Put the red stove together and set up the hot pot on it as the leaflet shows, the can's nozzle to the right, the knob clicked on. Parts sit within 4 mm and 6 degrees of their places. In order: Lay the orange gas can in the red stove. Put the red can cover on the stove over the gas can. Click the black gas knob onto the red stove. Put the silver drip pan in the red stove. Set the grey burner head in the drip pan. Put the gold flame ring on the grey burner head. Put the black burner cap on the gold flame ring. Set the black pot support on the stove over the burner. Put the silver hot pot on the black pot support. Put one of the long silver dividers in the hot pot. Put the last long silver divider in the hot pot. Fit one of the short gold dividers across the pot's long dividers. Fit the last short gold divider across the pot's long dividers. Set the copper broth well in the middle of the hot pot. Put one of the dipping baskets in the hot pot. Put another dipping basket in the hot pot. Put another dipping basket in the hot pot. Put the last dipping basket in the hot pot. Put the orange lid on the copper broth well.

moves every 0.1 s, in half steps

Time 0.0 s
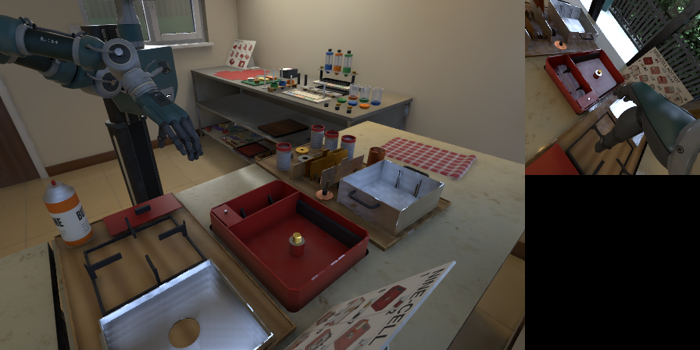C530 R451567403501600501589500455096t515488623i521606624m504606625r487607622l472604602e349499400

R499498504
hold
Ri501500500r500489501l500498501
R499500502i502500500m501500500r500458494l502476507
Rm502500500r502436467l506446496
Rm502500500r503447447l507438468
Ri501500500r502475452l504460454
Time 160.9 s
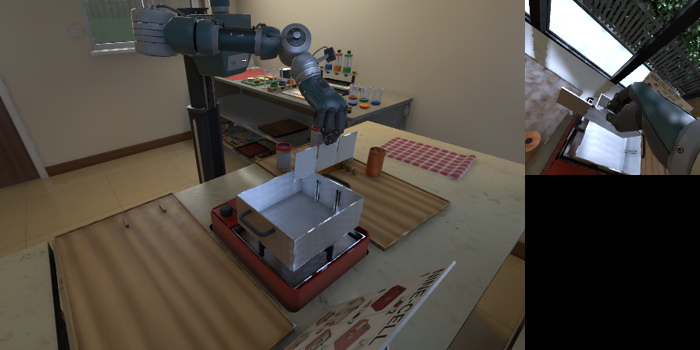C530 R539560398504600498560496420000t515543623i523553625m506553625r490543556l478542551e441506429

R446494404497498497500
R448494404497498497500
R452498410
R462514434498498499500e489506501
R477524463e496506501
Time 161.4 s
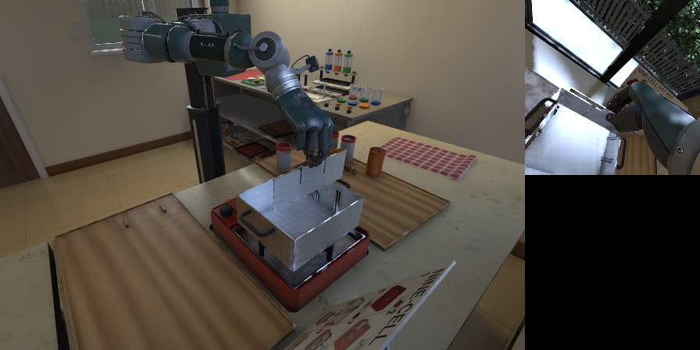C530 R528562375505600496561494421000t515543623i523553625m506553625r490543556l478542551e433509429

R490516485e498504501
R496504499
hold
hold
hold
hold
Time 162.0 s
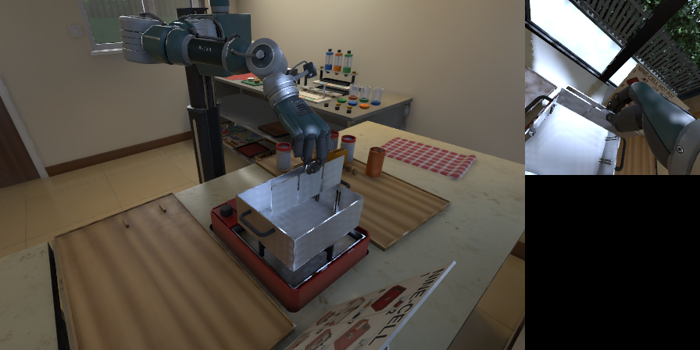C530 R527564373506600496561493421000t515543623i523553625m506553625r490543556l478542551e433509429

hold
R501496504
hold
hold
Rt507545467m498475482
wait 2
R501500504501498498500
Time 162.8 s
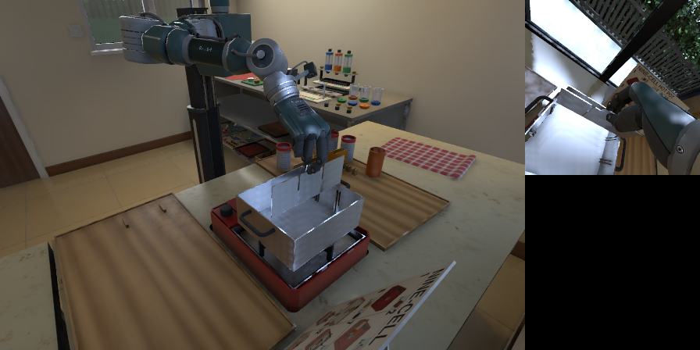C530 R527564374506600496561493421000t514543623i523553625m506553625r490543556l478542551e433509429

R500502506
R500504506502498499500
R501506504
R501514504
R499520504
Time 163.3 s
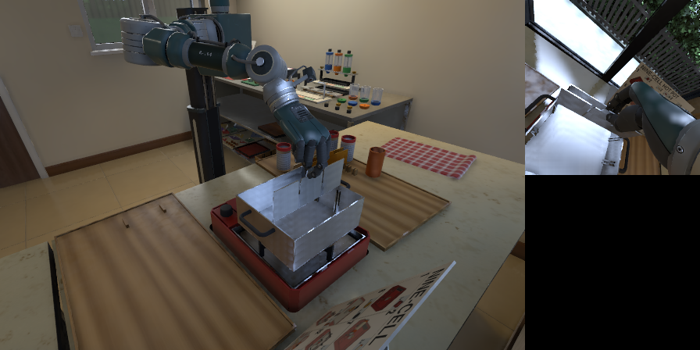C530 R528568374507600497562494422000t514543623i523553625m506553625r490543556l478542551e433510429

R499522504
R499522504
R498520506
R499514504
R499506504
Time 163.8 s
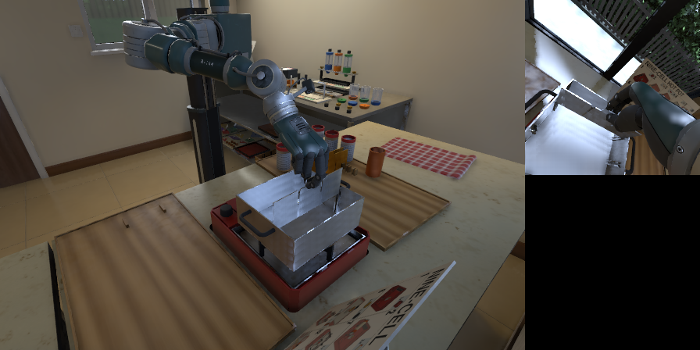C530 R527573374507600497562494422000t514543623i523553625m506553625r490543556l478542551e434512429

hold
hold
hold
R499514504
R499532504
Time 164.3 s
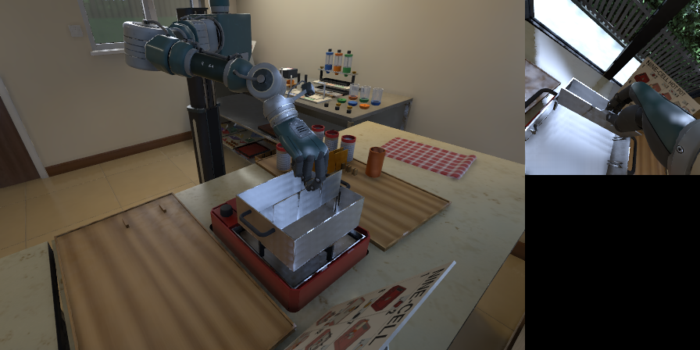C530 R527576374507600497562494422000t514543623i523553625m506553625r490543556l478542551e434513429

R501544504500498500500
R501546502
R499542502
R499534504t505537478i495481490m498480487e515508498
R499518504t501514494i499493497m500493496
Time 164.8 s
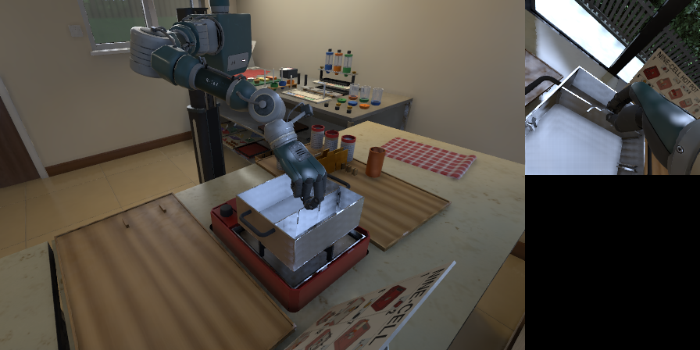C530 R528587374507600498563494422000t515542623i524553625m506553624r490543556l478542551e437516429

Rt500499500i500501500m500501500
R499500504
Rt499499500i499502500m499502500
Rt500499499i499502500m500502500
Rt500494499i500506500m500506500r500499501l500499501
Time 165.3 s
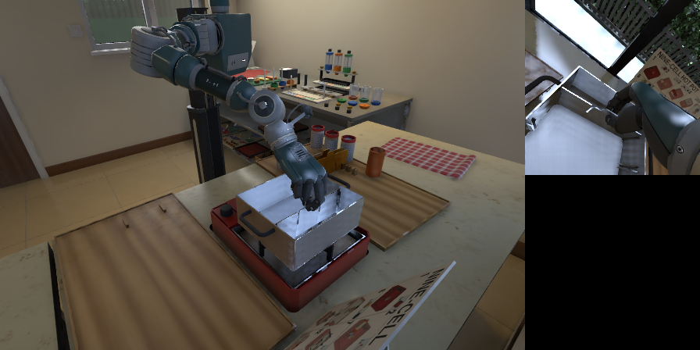C530 R528587374507600497563494422002t515539623i523556625m506556625r490543556l478542551e437516429

Rt500491500i500508500m500507500r500499502
Ri500506501m500505501r500498506l501498505
Rt500496501i500502500r500499504l501499503
R499494504l501499506
R499470504i500499500r500498503
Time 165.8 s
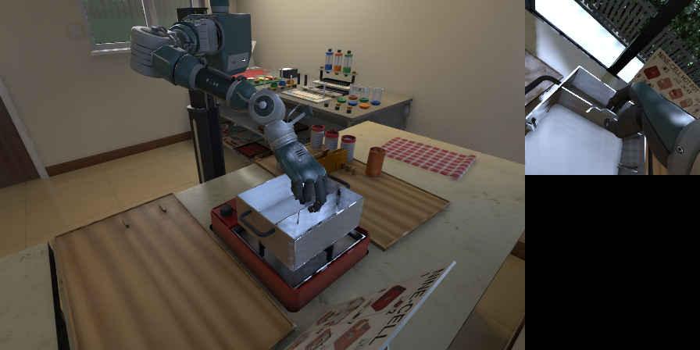C530 R528587374507600498563494422015t515531624i524562625m506562626r490541561l479540556e437516429

R500444506i500501500r500499505l500499504
R505430526t501504499i500499500m500497499
R511434551500502500500t500501500i500499500m500500499
R518460578t501504500i500498500m500498499
R523490598501502502500t501507498i499496499m500496498r500501498l501501498e498490501
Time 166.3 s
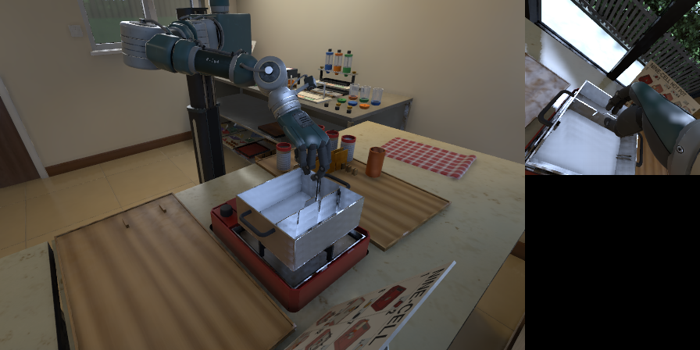C530 R530573386507600497562494422011t515534624i524561625m506560625r490540566l478539559e433512429

R524510606501504502500t500499500i500501500m500501500r500500501l501500500e506492500
R524516608m500502501r500500501
R522520608501502502500t499495502i501502501
R522522608501502502500l500500501
R524524606501502502500
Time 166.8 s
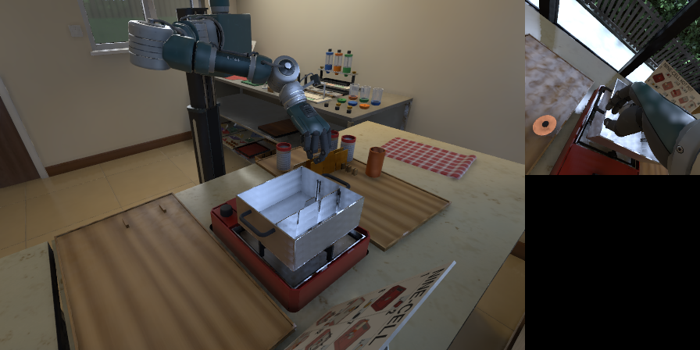C530 R536578411505600498560495420014t515532624i524561626m506561625r490540566l479539559e437512429

R524524606501502502500e548502499
R524522606501502502500
R522522606501502502500
R522524606501502502500
R522526606501502502500e571510507
